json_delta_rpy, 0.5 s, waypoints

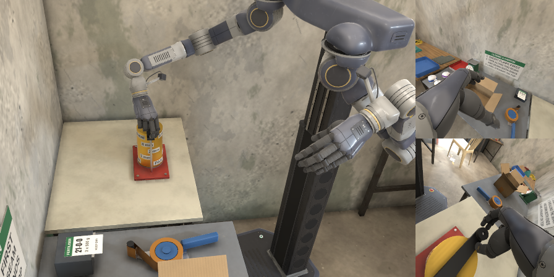R 484 -241 213, 0 -1 -100, -11 99 -1, 40, tips 15 19 124, 24 75 125, 6 74 125, -10 40 66, -21 39 59. L 278 392 552, 50 -50 -71, -78 -62 -11, 96, tips 15 12 123, 21 -106 124, 4 -106 125, -13 -107 122, -28 -104 102. Base. Camera 828 1007 1132, -34 -73 -59, -92 38 7

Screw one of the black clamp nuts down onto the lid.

{"right": {"position": {"x": 0.4, "y": 1.5, "z": 0.8}, "rotation": {"roll": 0.2, "pitch": -0.2, "yaw": 20.4}, "grip": 0.41, "thumb": {"thumb_x": 0.1, "thumb_y": -0.5, "thumb_z": 0.0}, "index": {"index_x": 0.0, "index_y": 0.1, "index_z": 0.0}, "middle": {"middle_x": -0.5, "middle_y": -0.6, "middle_z": -0.1}, "ring": {"ring_x": -0.1, "ring_y": 0.2, "ring_z": -0.2}, "little": {"little_x": 0.3, "little_y": 0.0, "little_z": 0.0}}, "left": {"position": {"x": -0.7, "y": 0.8, "z": 0.0}, "thumb": {"thumb_x": -0.1, "thumb_y": -0.1, "thumb_z": 0.0}}, "base": {"forward": 0.0, "left": -0.1, "turn_left": 0.0}}
